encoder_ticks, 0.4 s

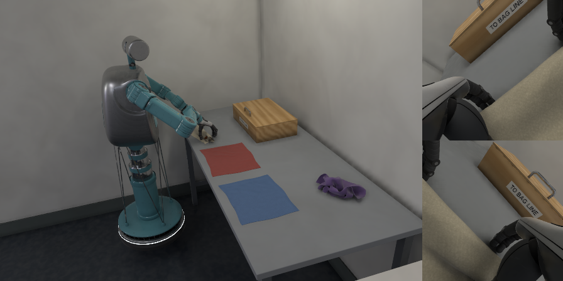R joints 57 35 -84 114 18 -75 74, 445 -88 16, -1 0 -100, 98 17 -1, 70, tips 15 4 124, 21 89 126, 4 90 125. L joints 49 31 -80 119 10 -95 89, 413 100 17, -1 0 -100, -99 -17 1, 70, tips 15 -5 124, 21 -89 125, 4 -90 125. Torso joints 310. Base. Camera 26 -2023 963, 20 87 -44, 96 -26 -8
2702,2442,1087,3347,2257,1189,2893,70,15,4,124,21,89,126,4,90,125,2608,2397,1141,3399,2166,962,3056,70,15,-5,124,21,-89,125,4,-90,125,310,0,0,2048

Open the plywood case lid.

2702,2442,1088,3346,2261,1191,2892,70,15,4,124,21,89,126,4,90,125,2609,2396,1143,3400,2168,959,3055,70,15,-5,125,21,-89,125,4,-89,125,310,0,0,2048
